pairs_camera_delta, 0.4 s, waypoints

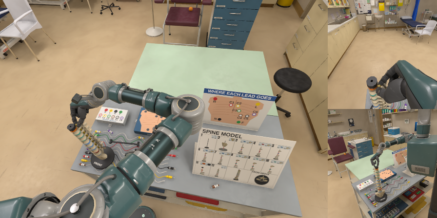R -371 61 702, -31 88 36, -84 -43 33, 0, tips 15 36 124, 16 55 126, 6 44 68, -10 41 61, -21 40 55. Base. Camera 969, -5 -58 -82

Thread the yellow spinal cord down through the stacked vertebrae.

position x=+2 y=-8 z=+6 rotation rx=-2.1 ry=-0.2 rz=+0.3 thumb thumb_x=+1 thumb_y=+5 thumb_z=-1 index index_x=+1 index_y=-4 index_z=-1 middle middle_x=+0 middle_y=+0 middle_z=+0 ring ring_x=+0 ring_y=+0 ring_z=+0 little little_x=+1 little_y=-1 little_z=+1
